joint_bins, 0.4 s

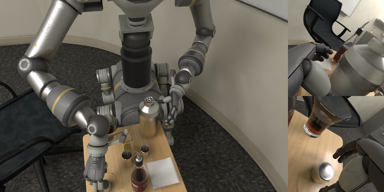R joints 59 41 -68 91 -164 63 -105, 646 -203 705, 0 0 -100, 97 -26 0, 59, tips 13 3 105, 20 74 105, 5 74 105, -8 34 56, -18 33 50. L joints -4 29 -29 115 0 -1 91, 434 27 773, 25 -93 -26, -97 -25 -3, 81, tips 13 19 98, 18 -99 99, 3 -98 100, -11 -99 97, -23 -95 80. Torso joints 193. Camera 968 -117 1431, -69 12 -72, 16 99 0

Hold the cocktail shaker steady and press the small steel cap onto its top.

140 124 103 113 128 116 144 127 128 136 127 128 122 128 128 124 127 128 128 126 129 128 126 137 111 120 116 123 124 123 255 128 125 130 128 135 133 128 133 131 128 132 131 128 132 131 128
